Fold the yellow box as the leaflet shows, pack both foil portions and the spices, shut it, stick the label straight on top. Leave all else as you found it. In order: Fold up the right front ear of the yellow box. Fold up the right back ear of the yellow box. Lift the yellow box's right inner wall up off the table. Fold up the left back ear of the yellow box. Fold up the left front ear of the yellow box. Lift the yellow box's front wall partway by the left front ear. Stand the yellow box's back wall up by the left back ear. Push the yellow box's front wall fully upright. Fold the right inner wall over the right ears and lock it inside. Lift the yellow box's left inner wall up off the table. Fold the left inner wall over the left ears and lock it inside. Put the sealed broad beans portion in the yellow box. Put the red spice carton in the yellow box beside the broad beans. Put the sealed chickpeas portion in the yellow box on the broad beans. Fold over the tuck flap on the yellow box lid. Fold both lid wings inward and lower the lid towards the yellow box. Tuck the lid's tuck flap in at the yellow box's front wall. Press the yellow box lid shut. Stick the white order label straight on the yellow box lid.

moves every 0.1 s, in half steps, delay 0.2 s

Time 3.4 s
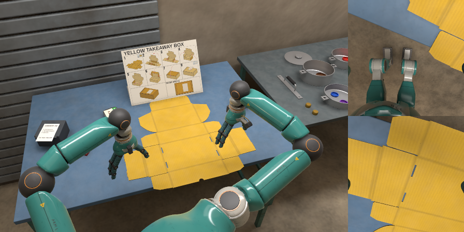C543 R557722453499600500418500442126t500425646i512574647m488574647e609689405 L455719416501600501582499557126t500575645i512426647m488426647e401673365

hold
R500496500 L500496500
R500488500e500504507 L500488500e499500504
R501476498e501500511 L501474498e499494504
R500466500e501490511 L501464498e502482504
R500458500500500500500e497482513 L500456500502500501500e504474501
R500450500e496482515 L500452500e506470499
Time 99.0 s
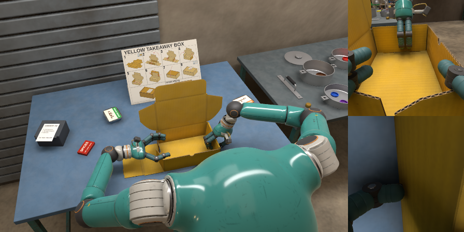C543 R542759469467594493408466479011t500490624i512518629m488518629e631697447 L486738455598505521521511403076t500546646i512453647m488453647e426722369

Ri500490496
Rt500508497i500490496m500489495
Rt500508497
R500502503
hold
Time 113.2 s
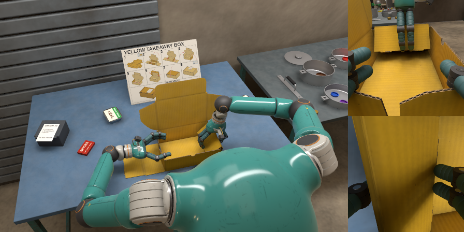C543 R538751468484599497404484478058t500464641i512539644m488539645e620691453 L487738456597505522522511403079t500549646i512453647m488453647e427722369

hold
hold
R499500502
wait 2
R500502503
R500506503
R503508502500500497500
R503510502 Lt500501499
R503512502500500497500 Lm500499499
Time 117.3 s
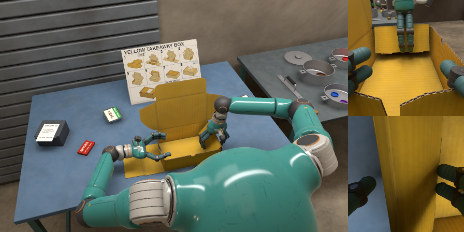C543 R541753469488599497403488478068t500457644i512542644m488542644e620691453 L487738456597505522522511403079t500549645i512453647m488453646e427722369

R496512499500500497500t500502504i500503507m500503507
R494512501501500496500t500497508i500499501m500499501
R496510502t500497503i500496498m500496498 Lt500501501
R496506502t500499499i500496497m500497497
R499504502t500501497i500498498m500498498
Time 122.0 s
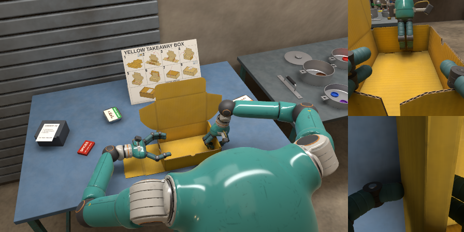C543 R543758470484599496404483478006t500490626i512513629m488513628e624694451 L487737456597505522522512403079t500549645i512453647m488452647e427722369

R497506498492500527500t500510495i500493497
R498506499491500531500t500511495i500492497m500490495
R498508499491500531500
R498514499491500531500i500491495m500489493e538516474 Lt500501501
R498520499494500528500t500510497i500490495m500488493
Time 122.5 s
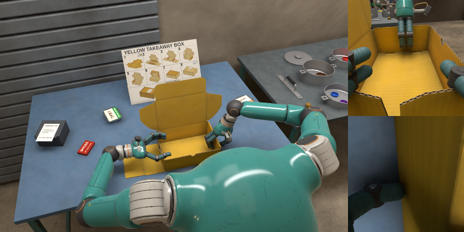C543 R543758470466594492409465479007t500490626i512514630m488514629e631696447 L487737456597505522522512403079t500549645i512453647m488452647e427722369

R500522500495500519500
R503522500496500512500t500513495i500490494m500490495 Lt500501500
hold
hold
Lm500502499
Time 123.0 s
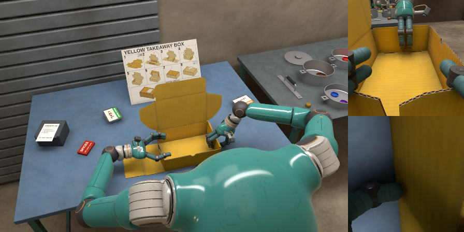C543 R542758470456589491413455480009t500488625i512514630m488514629e635697444 L486737456597505522522512403079t500548646i512453647m488452647e427722369

R503522500496500509500
R500518500497500500500
R498516499500498490500 Lt500502499m500501500
R497516498503498482500
R497518498504500478500 Lm500501501
R496518499505500474500
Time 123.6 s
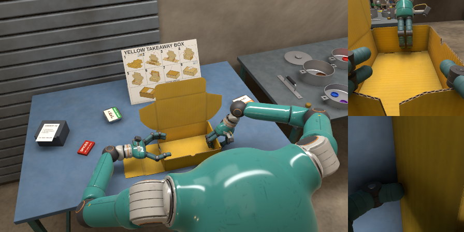C543 R543758470462592492410461479007t500490625i512514630m488514630e633696446 L487737456597505522522512403079t500549646i512453647m488453646e427722369

R496520499505500471500
R497522498506500469500
R497524498506500469500 Lt500501500
R498526499506500469500
R498526499505500474500
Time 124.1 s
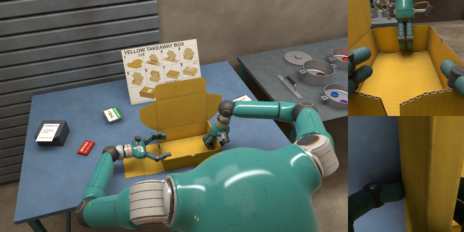C543 R543759470487599498403487478005t500491625i512513627m488513628e622693452 L487737456597505522522512403079t500549645i512453647m488453647e427722369

R498524499502500484500 Lm500501500
hold
hold
R500522500t500510496i500493498m500493498
R500524500499500502500t500508498i500494499m500494499
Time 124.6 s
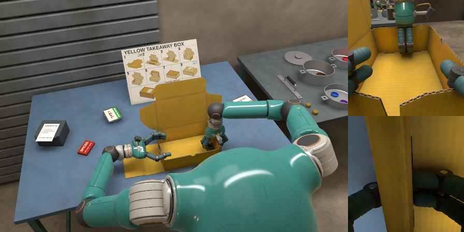C543 R543760470504600502403505478005t500490625i512513627m488513627e613692455 L487737456597505522522512403079t500549645i512453647m488453647e427722369

R500524497498500503500t500506499i500496500m500496500
R500520497498500503500t500505499
R500518497498500503500i500497500m500497500 Lt500501501
R498518499498500503500t500504499i500498500m500498500 Lm500500501
hold
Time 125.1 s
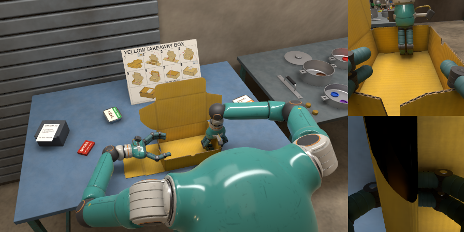C543 R543761470501600501403501478005t500490626i512512628m488512628e615693454 L487737456597505522522512403079t500549645i512453647m488453647e427722369

Rt500503500
Lm500501500
hold
R500512497t500502499i500499500m500499500 Lm500501499
R501508498t500501500 Lt500500499
R500502497t500499500i500501500m500501500
R498500499498500503500t500498500i500502500m500502500 Lm500501500
R497498498497500508500t500497500i500504500m500504500
R494494498496500512500t500496500i500504500m500504500
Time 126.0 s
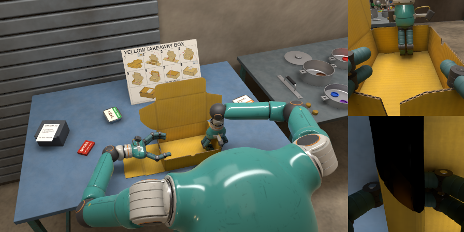C543 R543761470500600500402500478007t500489627i512513628m488513628e615693454 L487737456597505522522512403079t500549646i512453647m488453646e427722369

R493490500496500515500t500487501i500511501m500511501
R493488500497500518500t500485502i500512502m500512502
R493488500497500518500i500512502m500512502
R493490500494500518500t500496501i500509501m500508501
R493490500494500518500t500501501i500505501 Lm500499500
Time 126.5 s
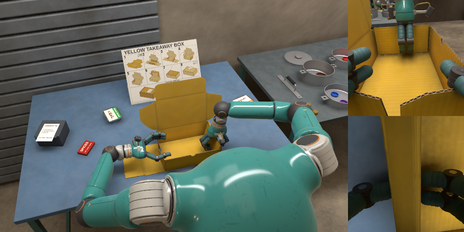C543 R542759470490599498403489478024t500480628i512521629m488521629e620694452 L487737456597505522522512403079t500549645i512453647m488453646e427722369

R496496499497500510500t500502500i500501500
Ri500496500m500499500
Ri500495500m500497500
Ri500495500m500496500
Ri500495500m500495500
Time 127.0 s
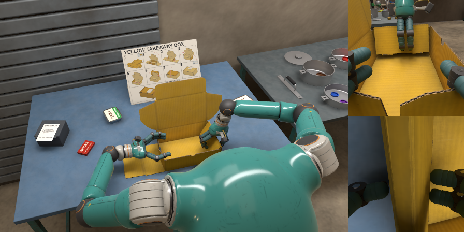C543 R540757469477597495405476478040t500474629i512531631m488532631e625694451 L487737456597505522522512403079t500549645i512453647m488452646e427722369

Ri500499500m500497500
Rt500501499i500496498m500497499
Rt500507497i500492497m500493497 Lt500501501
Rt500512494i500488495m500489495
R500502500t500510496i500491497m500492497
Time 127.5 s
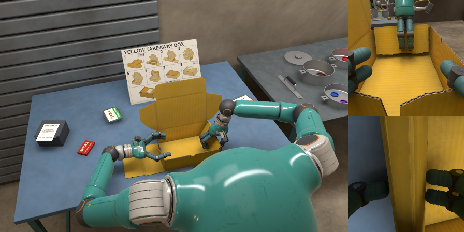C543 R540757469477597495405476478036t500474629i512527631m488527631e624694451 L487737456597505522522512403079t500549645i512453647m488452646e427722369

Rm500495499
Rt500504500i500499501m500500502
Rt500503500i500501501m500501502 Lm500500501
R496500499497500508500t500507498i500497500m500497499 Lt500500499
R498500499496500515500t500512494i500493497m500492497
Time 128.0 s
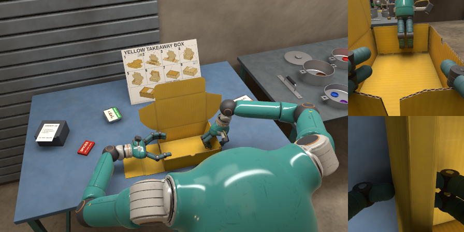C543 R541757469477597495405477478021t500480627i512518628m488519628e625694450 L487737456597505522522512403080t500549646i512453647m488452646e427722369

R502498501495500519500 Lm500501500
R502496501496498522500t500513494i500491497m500491497
R502498501495500524500t500511496i500492499m500493498
R502498501493500525500m500494498
R503498502495500524500t500510496i500492497m500492497
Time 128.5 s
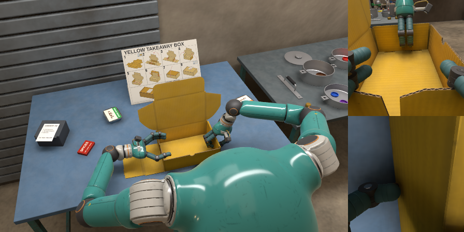C543 R541757469467594492408467479011t500486625i512514627m488514627e631696447 L487737456597505522522512403079t500549645i512453647m488452647e427722369

R504498501495500519500t500512495i500490496m500490496e526504482 Lm500501499
R506496502497500518500t500512494i500489495m500489495
R505496504498500516500m500489494
R504496505497500513500
Lt500500501
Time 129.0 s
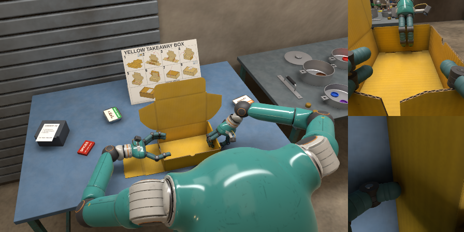C543 R542756469451586488416450481010t500486628i512513631m488513630e637698443 L486737456597505522522512403079t500549645i512453647m488453647e427722369

hold
hold
Lm500500501
hold
R502498501t500511494i500491494m500491493
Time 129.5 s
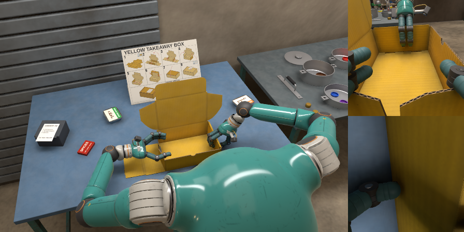C543 R542756470448585488418447481010t500486628i512513631m488513631e638698442 L487737456597505522522512403079t500549646i512453647m488453646e427722369

R502502501t500509496i500494496m500493495 Lt500500499
R502506501t500507497i500495496m500495495
R502512501498500506500t500505498i500496497m500495496
R502516501498500503500t500504499i500496497m500496496
R502520501499500502500i500496498m500496497
R502524501500500500500t500503500
R502528501500500500500t500503500i500496498m500497499 Lm500502500
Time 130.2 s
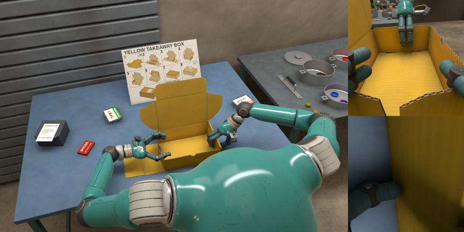C543 R542757470448585488418447481011t500486628i512514631m488514630e638698442 L487737456597505522522512403079t500548645i512453647m488452647e427722369

R502530501498500499500 Lt500502500
R502532501498500499500m500498499
R502532501498500499500i500496499
R502530501498500499500t500502501
Rt500501502i500497500m500498500 Lt500502500
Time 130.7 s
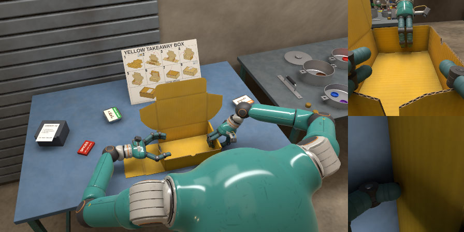C543 R542758470450586489416449480011t500487626i512515630m488515630e637698442 L487737456597505522522512403078t500548645i512453647m488452647e427722369

Ri500497499
R501530498 Lt500503500m500502499
hold
hold
R501530498497500498500 Lm500499500
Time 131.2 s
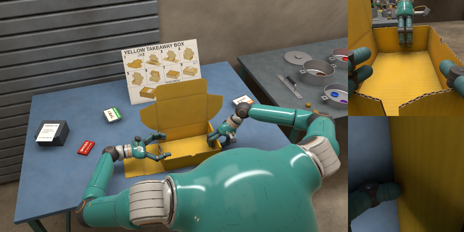C543 R542758470450586490416449480012t500486627i512516630m488516630e637698442 L487738456597505522522511403078t500548645i512453647m488453647e427722369

hold
R501532498498500496500
Lt500503500m500498500
hold
hold
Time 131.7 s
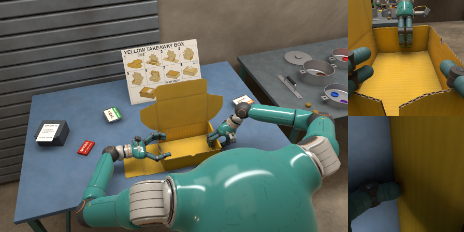C543 R542758470451587491416450480012t500487627i512516630m488516630e637698443 L487738456597505522522511403078t500548645i512453647m488454646e427722369

Lm500498501
hold
R501526498496500492500i500498500m500499500
R501516498500500480500t500501500i500499500m500499500
R500508500504500475500t500498500i500501500m500501500 Lm500499500
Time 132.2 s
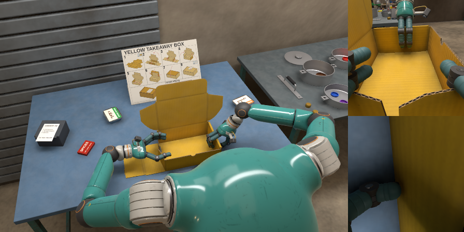C543 R542758470452587491415451480012t500487627i512516630m488516630e637698443 L487738456597505522522511403079t500549646i512453647m488452647e427722369

R500496500503500480500t500496500i500503500m500503500
R500478500503500482500t500495500i500505500m500505500
R502460501503500482500t500489502i500510500m500510500
R502450504505500481500t500483503i500517504m500517504 L503514500m500498499
R506444505504500478500t500482510i500523516m500523516 L512512501
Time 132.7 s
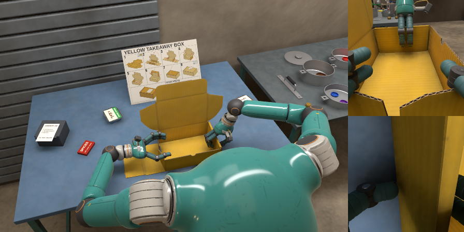C543 R543755470468595493408468479019t500483628i512519630m488519630e632695447 L487738456597505522522511403079t500549646i512453647m488453647e427722369

R510440507504500475500t500479516i500518515m500516514 L515500504e499498502
R513438510505500474500 L507472500
R516442512505500474500i500503503m500504503e471450521 L483452489t500501500
R521448511505500476500i500501501 L443452469t500499500m500501500
R527468511503500482500 L423470456t500498500
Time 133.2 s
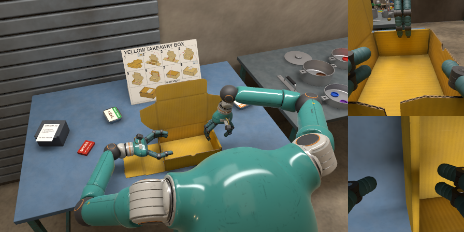C543 R546739472490599498403489478069t500456644i512543646m488542645e625684454 L488733456597506522522512403082t500551645i512453647m488451646e426721369

R530496510 L426484459
R525514507500500497500 L449490471
R513522503 L477498487
R504520501
R500514500
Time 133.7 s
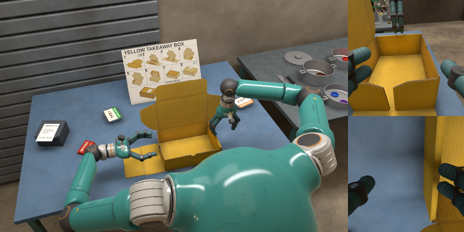C543 R553734474500600500403500478072t500455646i512544646m488545646e625677455 L472726448597506523522512403080t500549645i512453647m488452646e418715360

hold
hold
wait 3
Ri500501501 L501502498
hold
hold
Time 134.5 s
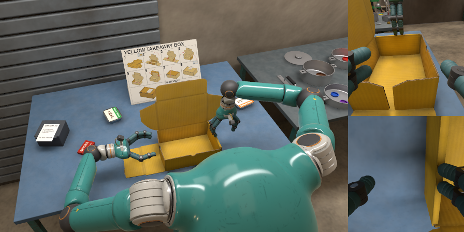C543 R553736474500600500403500478072t500455645i512544646m488545646e625678455 L472727448597505522522512403080t500549645i512453647m488452646e418715360

Ri500502500
hold
R500510500
R500518500
R500526500i500502501
R500534500
R503534500
Rm500500501
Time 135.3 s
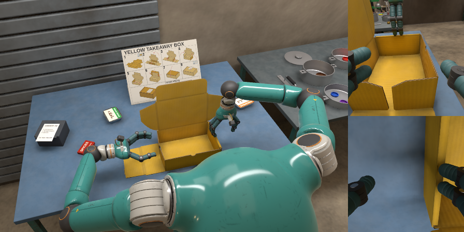C543 R553737474498600500403498477072t500455645i512544645m488545646e625679454 L472727447597505522522512403080t500549645i512453647m488452646e418715360

Ri500503503
Rm500501502
hold
R504518501t500496500i500508503m500505502 L494500505507506508500t500493497i500508494m500508495
R504496501i500509503m500506502 L481504505516518525500t500489491i500512488m500513489
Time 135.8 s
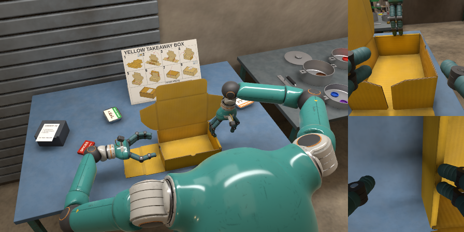C543 R552737474496600500403496477071t500455645i512543645m488543646e626680454 L472727447597505522522512403080t500549645i512453647m488452646e418715360

R493474500i500509502m500506501 L470506507524530538500t500490490i500513485m500514485
R470458497 L465506506529534545500t500489488i500510489m500511489e483448558
R449458494i500499499m500500499 L464508505530536546500t500492491i500504494m500504494e486446555
R434480490i500496498m500498499 L465512503529536547500t500494496i500500501m500499500
R427494490500500500500 L466512504529536547500t500498503i500504498m500504498
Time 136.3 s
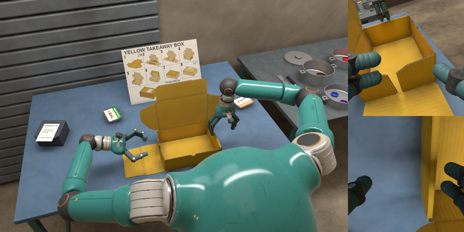C543 R550732474499600500403499477082t500451646i512552648m488549647e623677456 L466729448596526507498531405052t500537635i512468632m488468633e416708369

R426498491i500498499 L466510504531536549500t500505503i500501499m500501499
R426502491 L468510503531536549500t500500498i500501499
R429510491e434500505 L469510501529536547500t500499498i500502499m500502499
R440522492 L469512501529536547500t500492497i500507498m500507498
R458538496 L469512501529536547500t500500499i500501500m500501500
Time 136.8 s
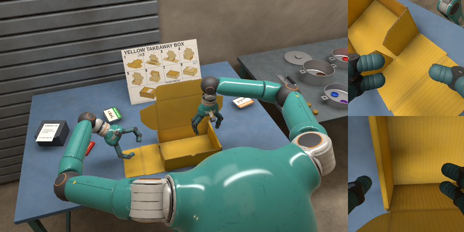C543 R531729472500600500403500478079t500451646i512548646m488547647e604677460 L456732449575566491451545426046t500533633i512471630m488470630e413696379

R475552496 L469514501529536547500t500500499i500498501m500498501
R488556499 L469518501530536546500
R496554499 L470530500527534543500i500497501
R500548500 L476548499522528537500
R501542498 L484558498516520525500
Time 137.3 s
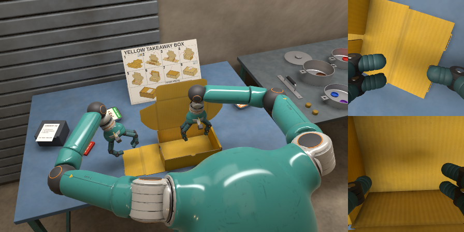C543 R521739471500600500403500478080t500451646i512548646m488547647e594682459 L447736449536593496414532461042t500530630i512472630m488471630e411689379

R501534498 L493556500509510512500
R500524500 L498542499
L500520500
hold
hold
